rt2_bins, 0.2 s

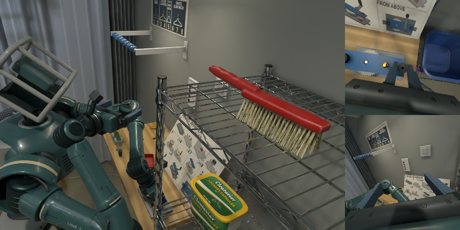R 325 -84 500, 63 77 -7, 77 -63 0, 110. L 462 -98 96, 46 10 -88, 22 -98 1, 25. Base. Camera 332 -787 850, 19 86 -47, 98 -19 5

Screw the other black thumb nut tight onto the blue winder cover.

0 128 128 128 128 128 128 0 127 129 124 129 129 130 255 128 128 128
